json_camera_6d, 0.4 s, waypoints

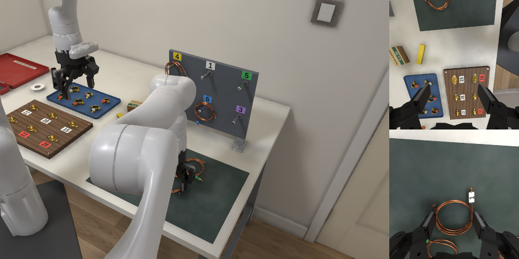R -65 151 881, -5 78 62, -91 -29 30, 68. L -361 -123 931, -5 78 62, -53 50 -68, 85. Camera 687, 5 -78 -62
{"right": {"position": [-0.065, 0.151, 0.881], "rotation": [-0.414, 0.552, -0.724, -0.909, -0.293, 0.297], "gripper": 0.068}, "left": {"position": [-0.361, -0.123, 0.931], "rotation": [0.844, 0.364, -0.394, -0.534, 0.502, -0.680], "gripper": 0.085}}

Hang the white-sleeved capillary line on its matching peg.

{"right": {"position": [-0.061, 0.111, 0.857], "rotation": [-0.417, 0.617, -0.668, -0.909, -0.282, 0.307], "gripper": 0.066}, "left": {"position": [-0.361, -0.123, 0.931], "rotation": [0.844, 0.364, -0.393, -0.533, 0.502, -0.681], "gripper": 0.085}}
